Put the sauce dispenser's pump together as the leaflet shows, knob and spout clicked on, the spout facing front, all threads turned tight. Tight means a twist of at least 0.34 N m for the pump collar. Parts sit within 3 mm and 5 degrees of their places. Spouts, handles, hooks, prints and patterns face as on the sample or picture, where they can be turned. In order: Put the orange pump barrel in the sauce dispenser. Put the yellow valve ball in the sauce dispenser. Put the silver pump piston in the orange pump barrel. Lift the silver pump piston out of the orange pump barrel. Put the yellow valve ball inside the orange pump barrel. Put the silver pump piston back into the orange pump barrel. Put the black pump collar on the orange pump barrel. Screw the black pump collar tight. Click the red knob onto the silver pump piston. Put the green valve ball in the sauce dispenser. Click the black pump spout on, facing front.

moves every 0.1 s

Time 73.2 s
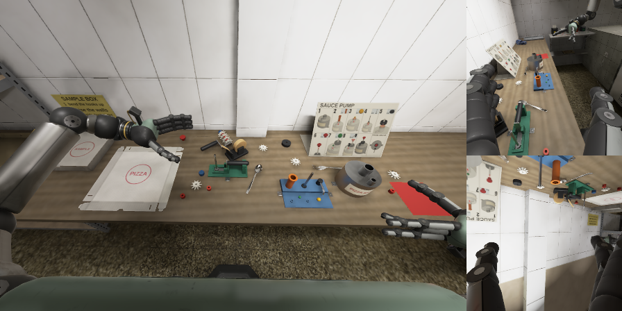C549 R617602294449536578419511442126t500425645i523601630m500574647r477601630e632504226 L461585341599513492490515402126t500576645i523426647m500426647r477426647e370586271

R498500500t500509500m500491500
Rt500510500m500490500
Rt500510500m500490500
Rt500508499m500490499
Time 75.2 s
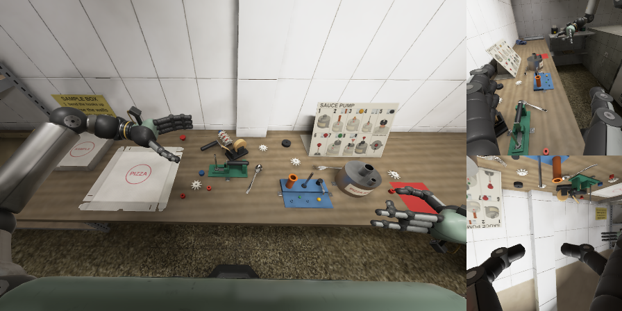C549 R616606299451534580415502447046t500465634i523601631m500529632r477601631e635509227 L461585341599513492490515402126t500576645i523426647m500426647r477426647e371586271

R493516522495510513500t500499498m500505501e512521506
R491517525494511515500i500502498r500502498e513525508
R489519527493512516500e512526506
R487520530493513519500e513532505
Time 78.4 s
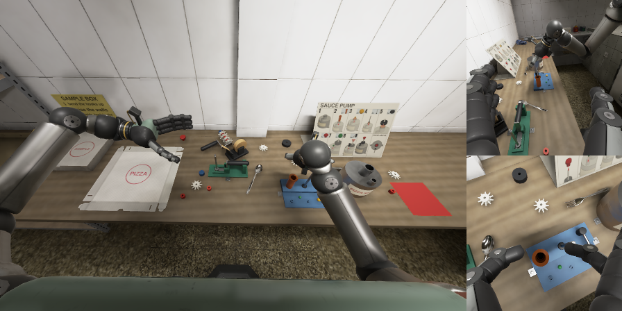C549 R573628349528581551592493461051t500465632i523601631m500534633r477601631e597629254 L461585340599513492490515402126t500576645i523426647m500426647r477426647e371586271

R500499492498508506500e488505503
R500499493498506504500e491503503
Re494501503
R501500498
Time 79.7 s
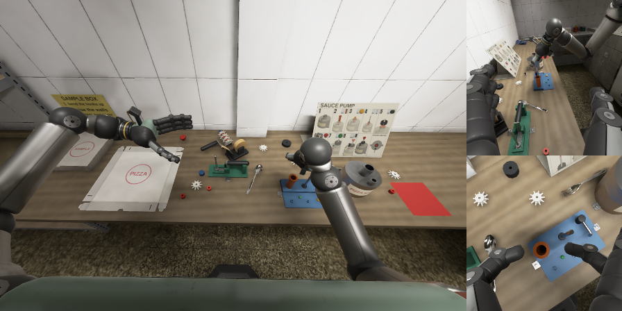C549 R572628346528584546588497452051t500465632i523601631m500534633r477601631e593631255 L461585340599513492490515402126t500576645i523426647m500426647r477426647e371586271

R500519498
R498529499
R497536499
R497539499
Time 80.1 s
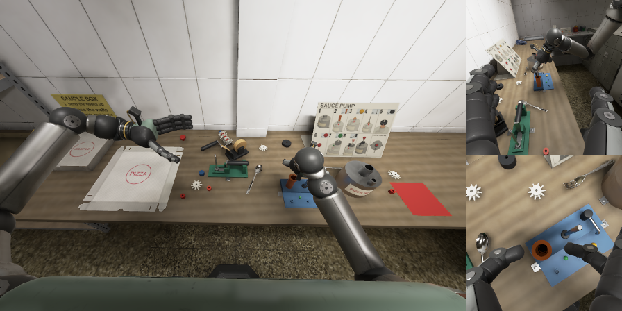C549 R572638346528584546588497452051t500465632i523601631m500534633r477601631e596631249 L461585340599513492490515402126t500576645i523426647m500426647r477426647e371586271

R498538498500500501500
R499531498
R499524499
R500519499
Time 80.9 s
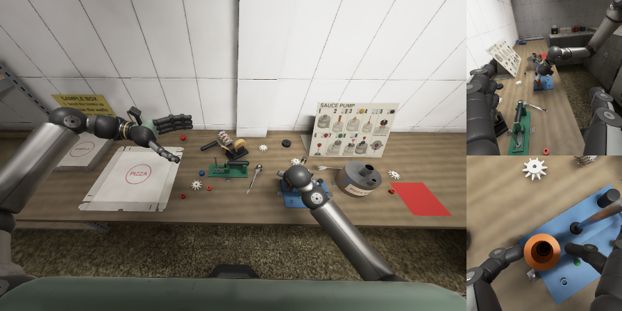C549 R570658346528584546588497452051t500465632i523601631m500534633r477601631e602629244 L461585340599513492490515402126t500576645i523426647m500426647r477426647e371586271

hold
Rt500503497i500502498m500497497r500502498
Rt500505497m500495497
hold
Rm500496500
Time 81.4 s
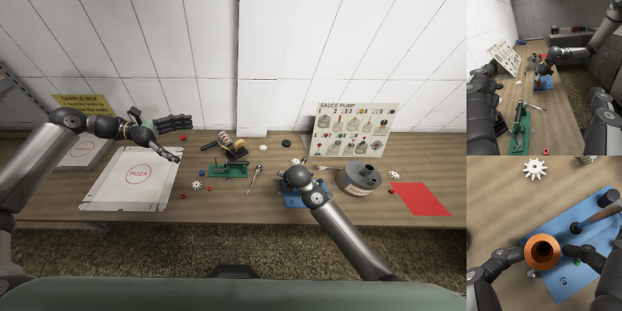C549 R570658346528584546588497452043t500469629i523600631m500529630r477600631e601629244 L461585340599513492490515402126t500576645i523426647m500426647r477426647e371586271

Rm500495500
Rt500503500m500495500
Rt500506500m500495500
Rm500495500
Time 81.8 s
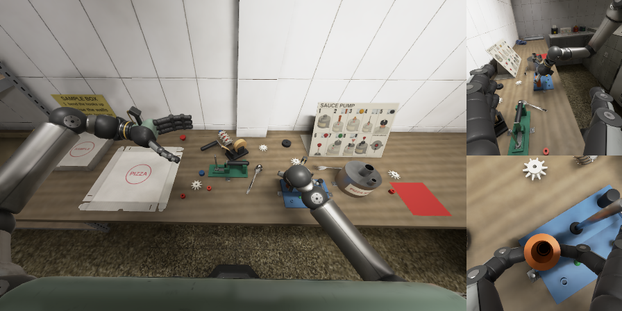C549 R570658346528584546588497452033t500472629i523600631m500524631r477600631e601629244 L461585340599513492490515402126t500576645i523426647m500426647r477426647e371586271

Rm500495500
Rt500503500m500495500
Rt500498500m500499500
Rt500501499i500501499m500496498r500501499
Rt500503498i500498501m500493496r500498501
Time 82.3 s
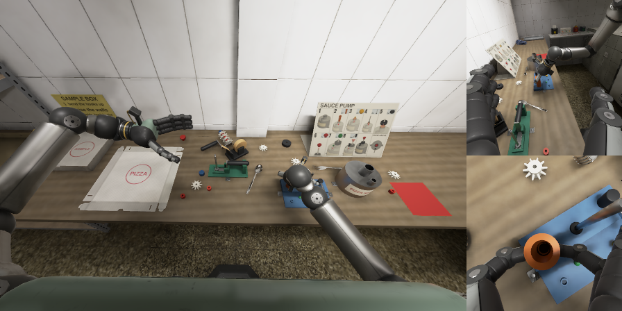C549 R570658346528584546588497452029t500473629i523600632m500521631r477600632e601629244 L461585340599513492490515402126t500576645i523426647m500426647r477426647e371586271

Rt500505498i500495504m500492496r500495504
R501493499i500494505r500494505
R501482499t500507498i500496503m500492497r500496503
R502469499500501500500i500497502r500497502
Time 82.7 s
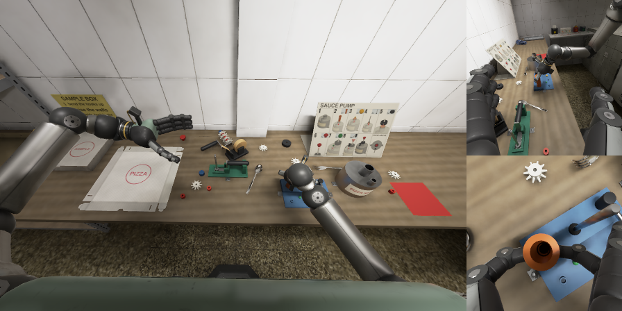C549 R570655346527584546588497452027t500475629i523592638m500519629r477592638e600630245 L461585340599513492490515402126t500576645i523426647m500426647r477426647e371586271

R503457499500502500500i500497502
R509451499500502500500m500491497r500498502e485504516
R517450499500503500500i500497502r500497502e485503518
R526453500500503500500r500498501e489501519
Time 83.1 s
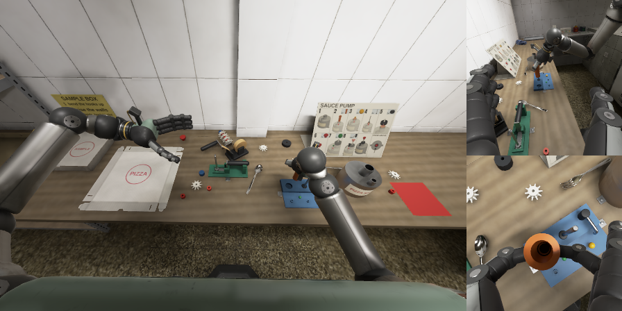C549 R574635346529585545586498450026t500475629i523589640m500519630r477589640e595631251 L461585340599513492490515402126t500576645i523426647m500426647r477426647e371586271

R535457500500504500500e493498518
R541463501500504499500e496497517
R546469501500504499500e499496515
R549475501500504500500e502496513
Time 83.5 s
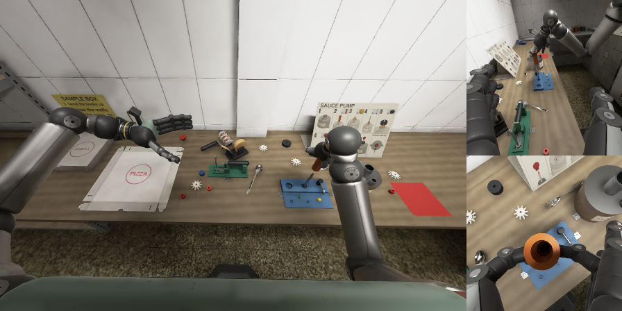C549 R591619347531585544584497445026t500475629i523587641m500519630r477584643e592631258 L461585340599513492490515402126t500576645i523426647m500426647r477426647e371586271

R552479501500504500500e504495512
R553484501500504499500e505494511
R554488501500504499500
R555492501501504499500
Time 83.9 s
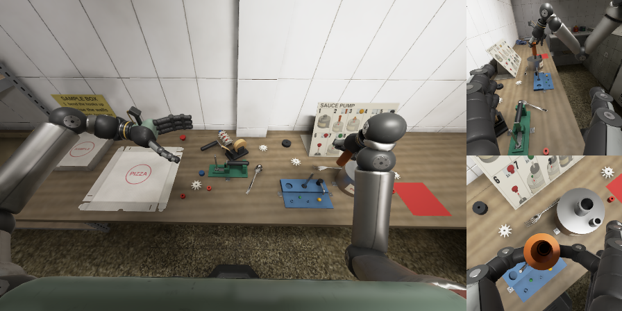C549 R614612348533585542581498441026t500475629i523587641m500519630r477584643e593628263 L461585340599513492490515402126t500576645i523426647m500426647r477426647e371586271

R555495501501504499500
R556498501500504499500
R555503501500504500500
R551509501500503500500
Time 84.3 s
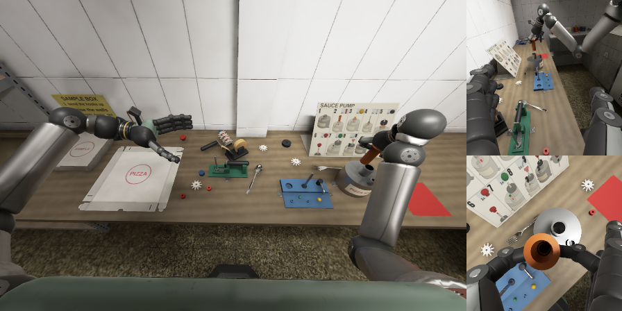C549 R636611349535585540578498437026t500475629i523587641m500519630r477584643e596625266 L461585340599513492490515402126t500576645i523426647m500426647r477426647e371586271

R544514501501503499500
R531516501
R516517500500501499500
R504514499
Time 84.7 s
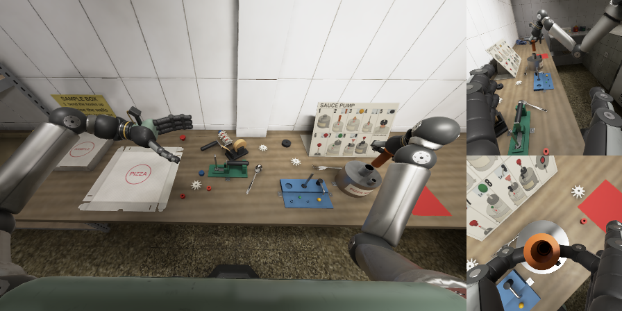C549 R652619350536585539576498435026t500475629i523587641m500519630r477584643e596625267 L461585340599513492490515402126t500576645i523426647m500426647r477426647e370586271

R500506499
hold
hold
hold
R500500499
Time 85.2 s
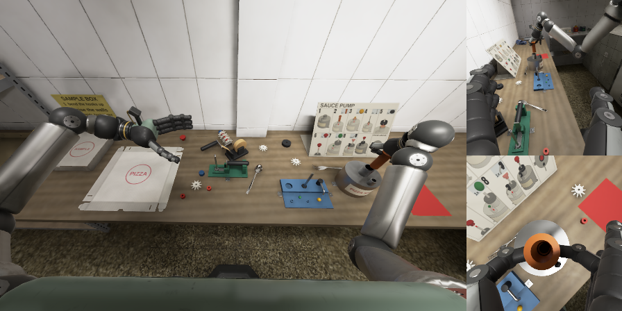C549 R652620350537585539575497434026t500475629i523587641m500519630r477584643e595626266 L461585340599513492490515402126t500576645i523426647m500426647r477426647e371586271

R499502500
R498504501501500500500
R497504501
R497504501
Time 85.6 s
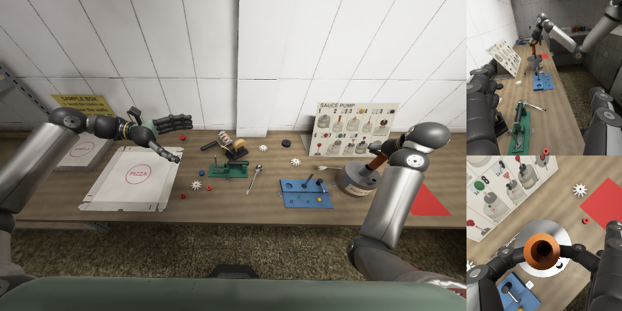C549 R652622351537584540575498434026t500475629i523587641m500519630r477584643e595627265 L461585340599513492490515402126t500576645i523426647m500426647r477426647e371586271

R498504501501500500500
R499505500
R500505499
R500505499
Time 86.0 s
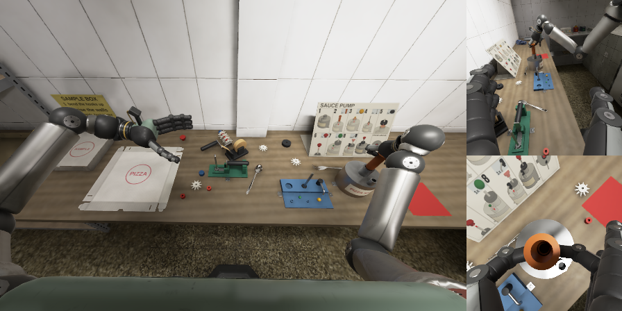C549 R651624351537584540575498434026t500475629i523587641m500519630r477584643e594627264 L461585340599513492490515402126t500576645i523426647m500426647r477426647e371586271

R500505499
hold
hold
hold
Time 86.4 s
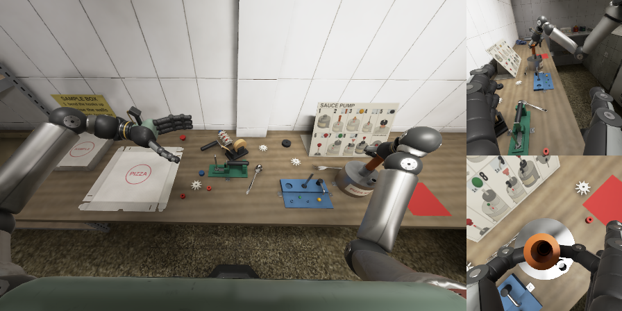C549 R651626351537584540575498434026t500475629i523587641m500519630r477584643e593628264 L461585340599513492490515402126t500576645i523426647m500426647r477426647e371586271

R500508499
R500518499
R500524498
R500524498
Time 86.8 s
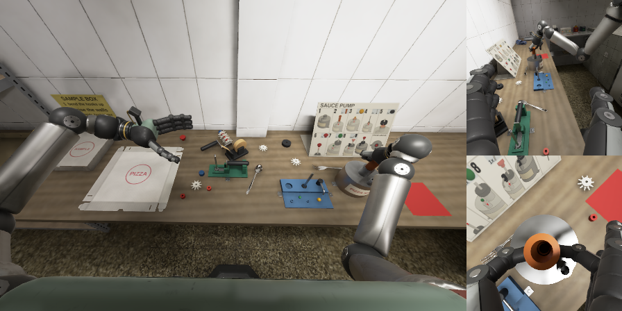C549 R651634351537584540575498434026t500475629i523587641m500519630r477584643e591630261 L461585340599513492490515402126t500576645i523426647m500426647r477426647e371586271

R500520499
R500514499
R500507499
R500502499
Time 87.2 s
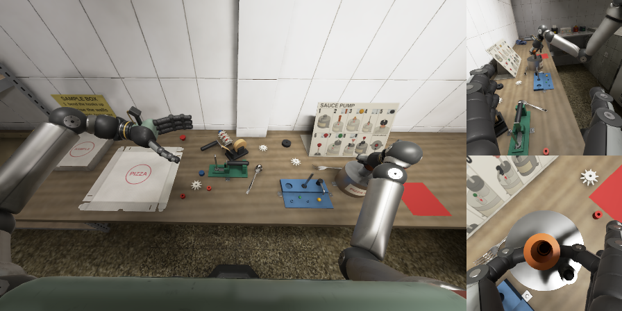C549 R651639351537584540575499434026t500475629i523587641m500519630r477584643e588631259 L461585340599513492490515402126t500576645i523426647m500426647r477426647e371586271

hold
hold
hold
hold
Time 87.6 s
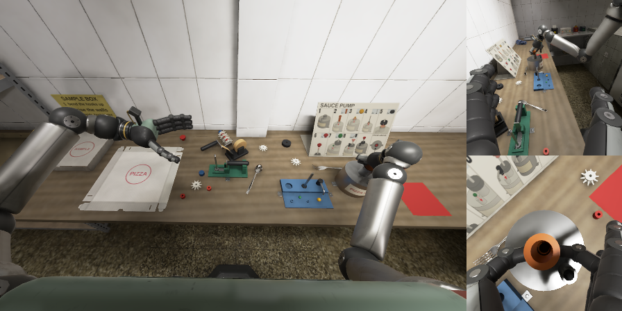C549 R651639351537584540575499434026t500475629i523587641m500519630r477584643e588631259 L461585340599513492490515402126t500576645i523426647m500426647r477426647e371586271

Rt500503499m500495499r500503498
R501498499t500500499m500499500r500501500
R501497499t500499500m500500499
Rt500499500m500500499
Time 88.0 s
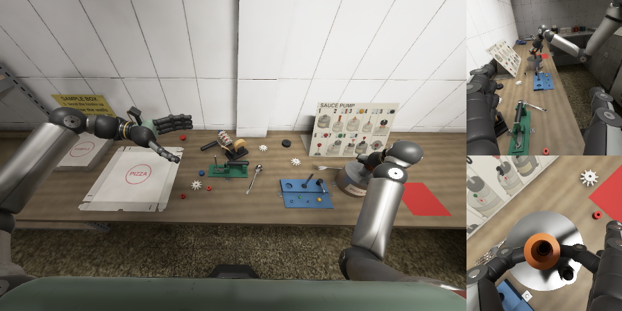C549 R651639351537584540575499434029t500474629i523587641m500520631r477583643e589631259 L461585340599513492490515402126t500576645i523426647m500426647r477426647e371586271

R500498499t500499500m500501499
R500496499t500499500i500501499m500502500
R500489499t500495500i500504498m500507500r500504497
R499483498t500492501i500509493m500510500r500511493
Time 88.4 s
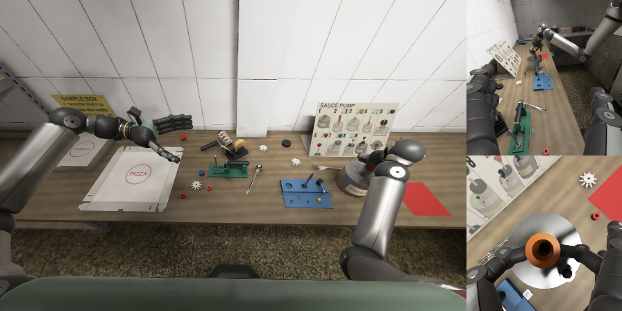C549 R651636351537584540575499434036t500471629i523589640m500525631r477586642e589631260 L461585340599513492490515402126t500576645i523426647m500426647r477426647e371586271

R495485496t500490505i500510493m500511503r500511493
R490492494499499500500t500494503i500510492r500511492
R481501490498498500500i500507494r500507494
R472509486498497501500i500504497r500504497
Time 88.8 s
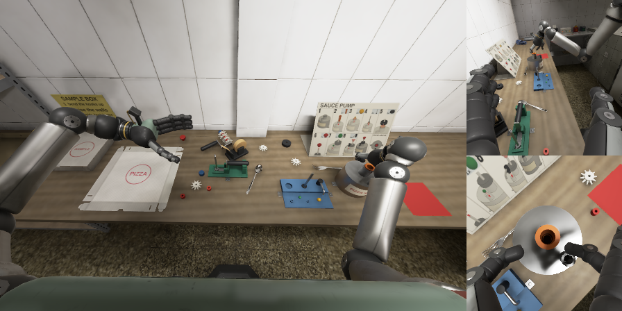C549 R645634348536585539577497436052t500464632i523598633m500534633r477597634e590631258 L461585340599513492490515402126t500576645i523426647m500426647r477426647e371586271

R465516483498496501500r500504497
R462520482499496500500
R461523481499495499500t500500499i500502498r500504496e484511465
R461525481499495499500r500504497e486509463
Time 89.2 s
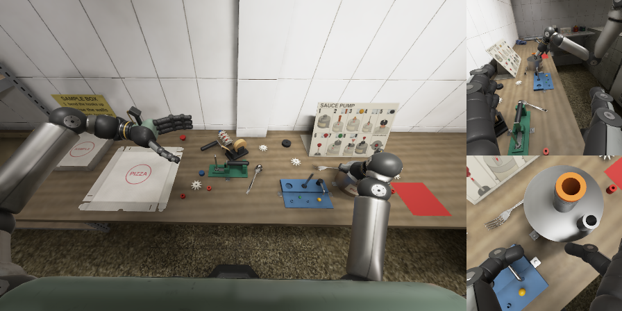C549 R630642341534585540580496441052t500464632i523602630m500534634r477600632e584636244 L461585340599513492490515402126t500576645i523426647m500426647r477426647e371586271

R462526482499495499500
R462528482498494500500
R464528482497495501500
R465529483496495502500
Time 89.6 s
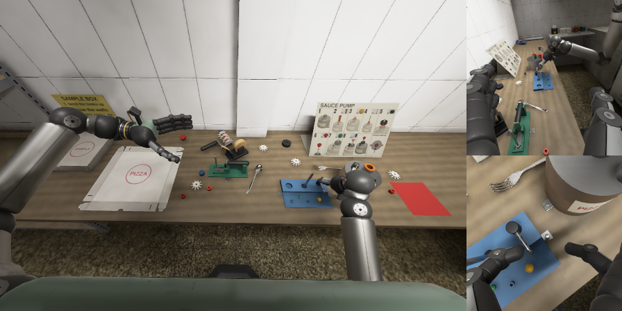C549 R611655333531586539585494447052t500464631i523602629m500534634r477602629e582637228 L461585340599513492490515402126t500576645i523426647m500426647r477426647e371586271

R471528485495496503500
R477526488495497503500
R486522493496498502500
R494517496497499502500
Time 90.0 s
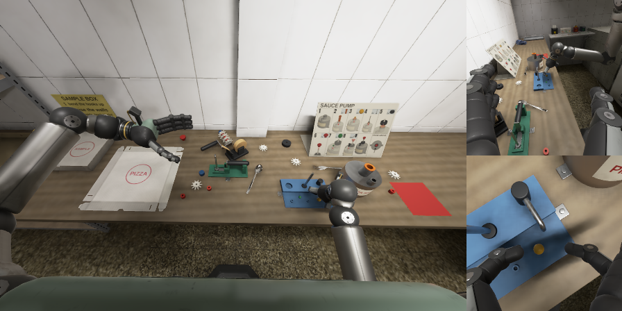C549 R603666328527590535587493451052t500464631i523602629m500534634r477602629e582637221 L461585340599513492490515402126t500576645i523426647m500426647r477426647e371586271

R498508498
R500502499
hold
hold
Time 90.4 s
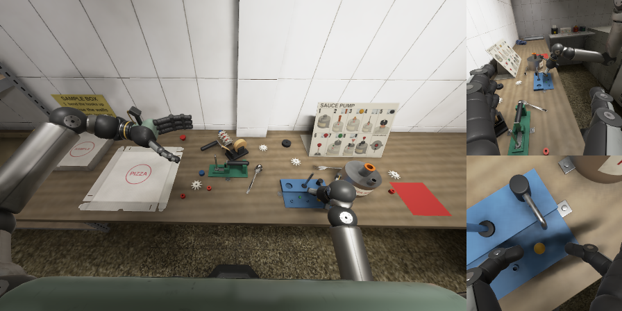C549 R602668328526590534587493452052t500464631i523602629m500534634r477602629e580637221 L461585340599513492490515402126t500576645i523426647m500426647r477426647e371586271

R500500499t500502498m500498498
R499501500t500505497m500495497
R498503500t500508498m500492498
R498504500501499500500t500509499m500496499
R498505500m500496500
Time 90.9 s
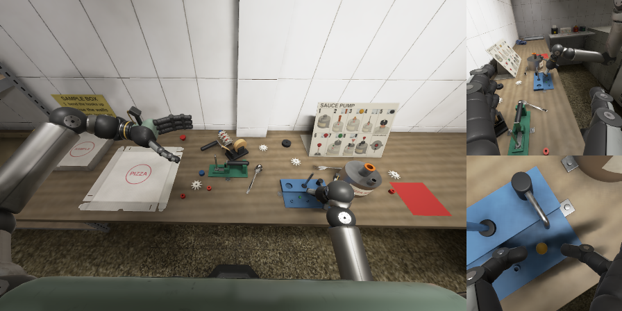C549 R601669328526590535588494452039t500471629i523602629m500528631r477602629e580637221 L461585340599513492490515402126t500576645i523426647m500426647r477426647e371586271

R499505500m500499499
R501505499t500504499i500498502m500496498r500498501
R501505499t500501500i500501500m500497500r500501500
R501505499t500499500i500499500m500497500r500501500
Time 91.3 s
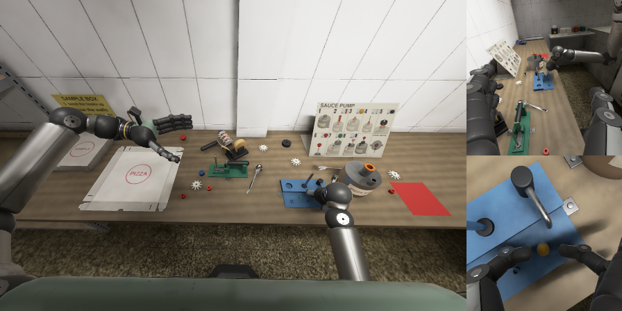C549 R601671329525590535588494452031t500475628i523602630m500525630r477601630e580637220 L461585340599513492490515402126t500576645i523426647m500426647r477426647e371586271

R501505499i500500499m500500501
R501505499t500499500m500498500
R500505499i500504496m500500501
R500505499t500501500i500504496m500499500r500501499
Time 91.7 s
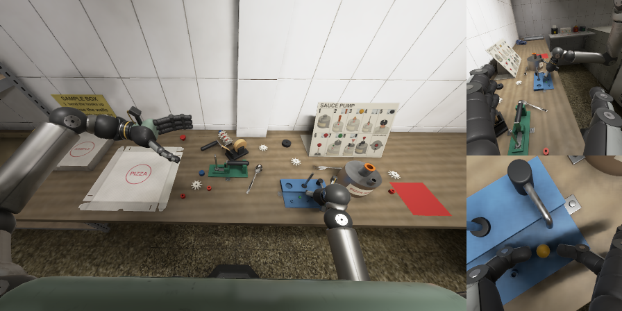C549 R601674329525590535588494452031t500474629i523598633m500523631r477601631e580637220 L461585340599513492490515402126t500576645i523426647m500426647r477426647e371586271

R501505499m500501500r500502498
R501505499
R501499499
Ri500504496
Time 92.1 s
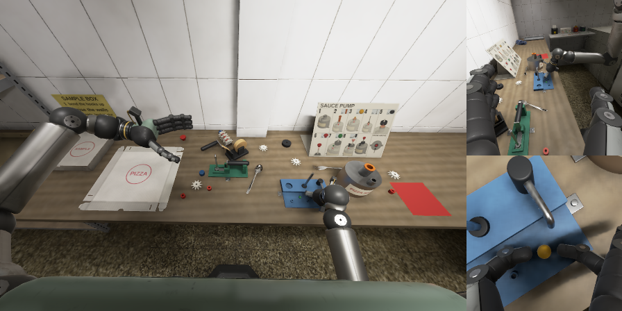C549 R601674329525590535588494452031t500475628i523598633m500524631r477601631e579637220 L461585341599513492490515402126t500576645i523426647m500426647r477426647e371586271

hold
Rm500499500
hold
Ri500504496
R500500499t500502501m500498500r500502498
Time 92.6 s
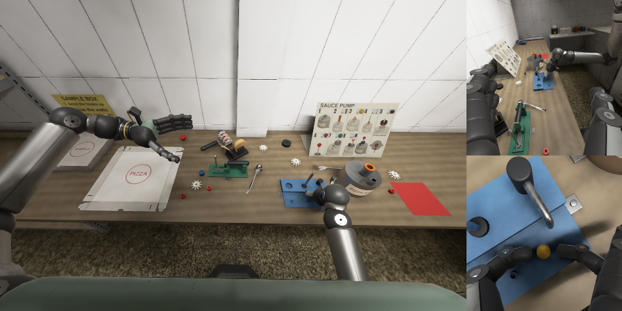C549 R601674329525590535588494452030t500475629i523598633m500523631r477601631e579637220 L461585340599513492490515402126t500576645i523426647m500426647r477426647e371586271

Rt500505500i500505496m500495500
Rm500495500
Rm500495500
Rt500503500m500495500
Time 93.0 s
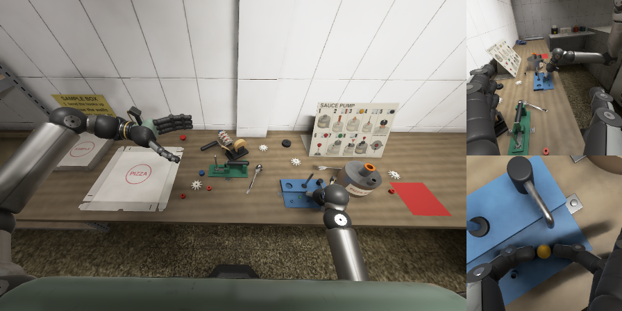C549 R601674329525590535588494452021t500479629i523601631m500518631r477600631e580637220 L461585340599513492490515402126t500576645i523426647m500426647r477426647e371586271

Rm500495500
Rt500503500m500495500
Rt500504500m500495500
Rt500500499m500499499
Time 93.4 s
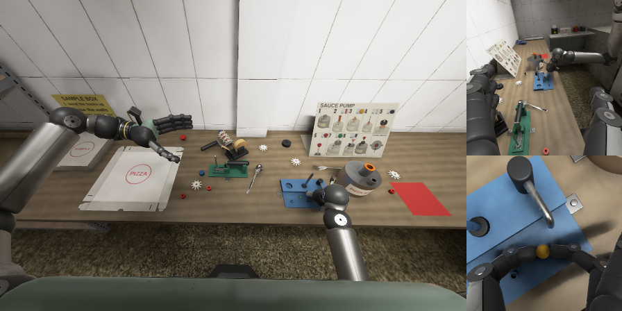C549 R601674329525590535588494452015t500481629i523602630m500514631r477600631e580637220 L461585340599513492490515402126t500576645i523426647m500426647r477426647e371586271

Rt500501498i500499501m500496497r500501499
R501497499i500496504r500497502
R500487499t500502499i500495504m500496498r500496503
R502477500t500502500m500497499
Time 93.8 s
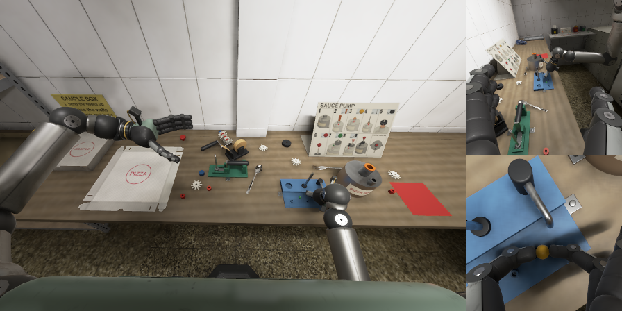C549 R601673329525590535588494452014t500481628i523599632m500513630r477597634e580637220 L461585340599513492490515402126t500576645i523426647m500426647r477426647e371586271

R509471503502501499500i500497502
R517468507504502497500i500496503
R526467511505502497500i500496503
R533468513504502497500
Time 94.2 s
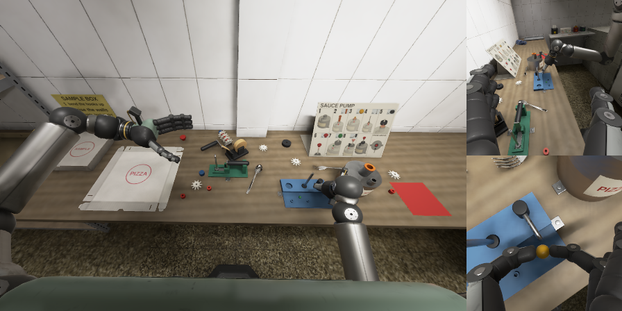C549 R608659332529588539586493450014t500481629i523594636m500513630r477592638e582637225 L461585340599513492490515402126t500576645i523426647m500426647r477426647e371586271

R536468515503503498500
R538470516502503498500
R540472517501503499500
R540474516500503500500
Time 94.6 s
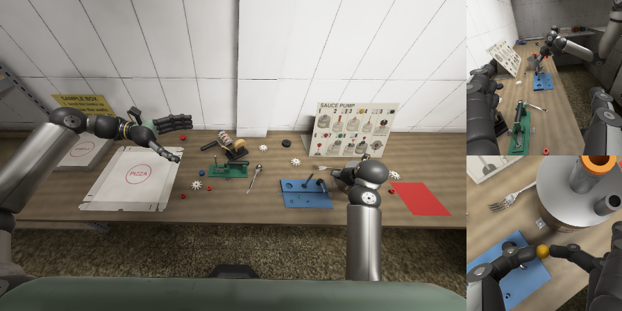C549 R624646340533586540584493447014t500481629i523592638m500513630r477592638e582637240 L461585340599513492490515402126t500576645i523426647m500426647r477426647e371586271

R541476516498503501500
R541477517497503502500
R540480517497503503500
R537484515497503503500
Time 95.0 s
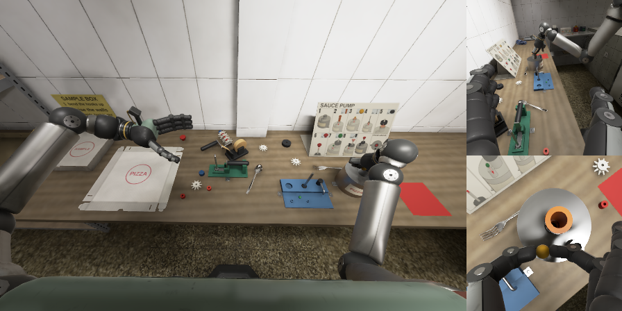C549 R642636348531588535582494443014t500481629i523592638m500513630r477592638e588632259 L461585340599513492490515402126t500576645i523426647m500426647r477426647e371586271

R529491511497502502500
R519499507498501501500
R510507503
R503509500500500500500
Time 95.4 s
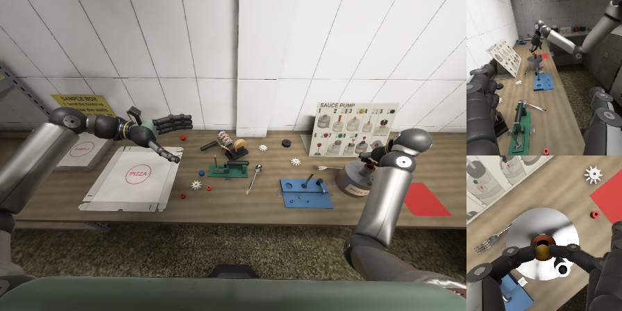C549 R651636352530590532581494442014t500481629i523592638m500513630r477592638e593627266 L461585340599513492490515402126t500576645i523426647m500426647r477426647e370586270

R500506499
hold
hold
hold
R500498499t500501500m500499500r500502499
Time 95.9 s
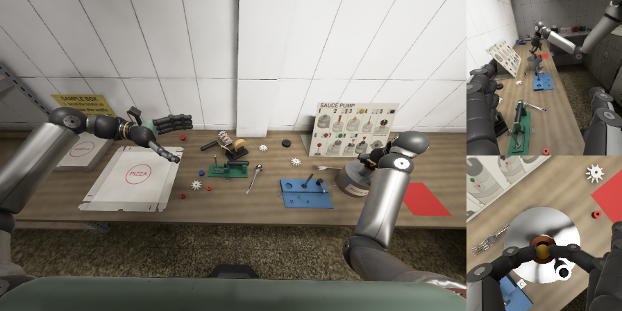C549 R651638352530590532581494442014t500481629i523592638m500513630r477592638e592627265 L461585340599513492490515402126t500576645i523426647m500426647r477426647e371586271

Rt500499500m500501500r500501500
R499497499
R497491499t500499500
R494486498502499499500t500499500m500501500
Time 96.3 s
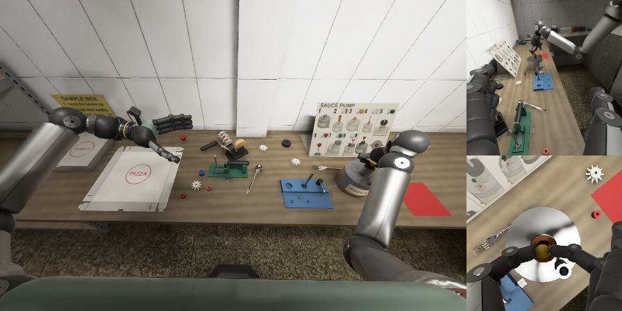C549 R650636352530590532581493442017t500480629i523592638m500515631r477592638e593627266 L461585340599513492490515402126t500576645i523426647m500426647r477426647e371586271

R483486497504498498500t500497500m500502500
R470490495505496497500t500495500i500502499m500506500r500503498
R458494494505495497500t500496500i500506495m500506500r500507495
R451497494505494498500t500499500i500507494r500509493e477514481
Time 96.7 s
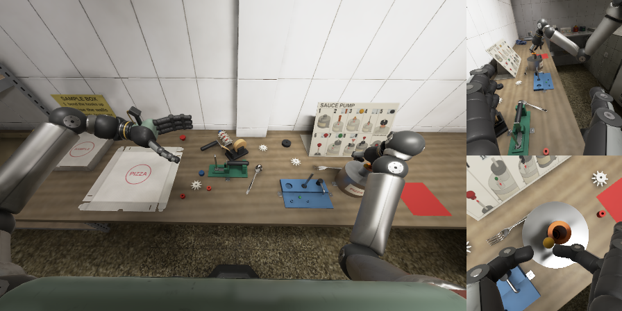C549 R638631350531586539584494446025t500477629i523595635m500519631r477593637e588631260 L461585340599513492490515402126t500576645i523426647m500426647r477426647e371586271

R448500494507493498500i500504497r500508493e473515477
R448501494508492498500i500508493r500504496e477514471
R450503493508492497500i500507494r500504496e484511466
R449505494508492497500i500504496r500504496e492508461
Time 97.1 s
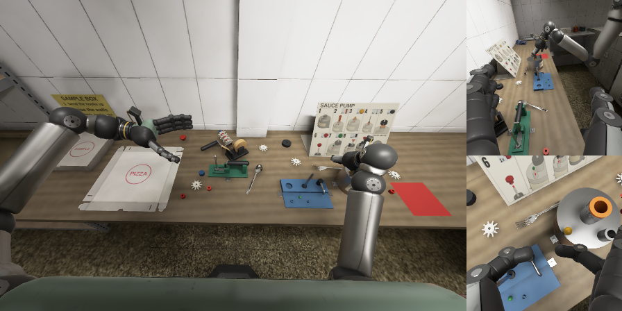C549 R616632348530580552589496455027t500477629i523599632m500521631r477597634e579637247 L461585340599513492490515402126t500576645i523426647m500426647r477426647e371586271

R450507494508492497500i500504496r500507494e506503459
R451508495508492497500e525496460
R456510496507494498500i500502498r500504496e543488468
R465512497505495499500
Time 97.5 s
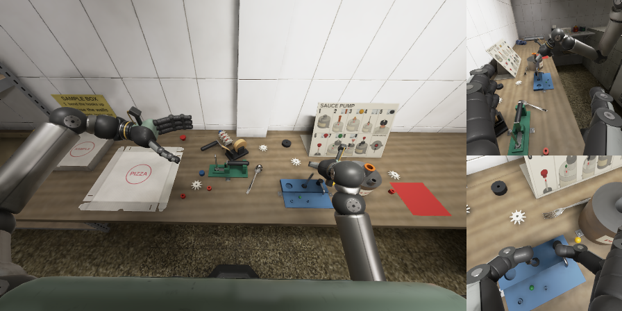C549 R594635346528572564593496464027t500477629i523599632m500521631r477602629e592635230 L461585340599513492490516402126t500576645i523426647m500426647r477426647e371586271

R479515497503496499500
R491513498
R497508499501499500500i500505496
hold
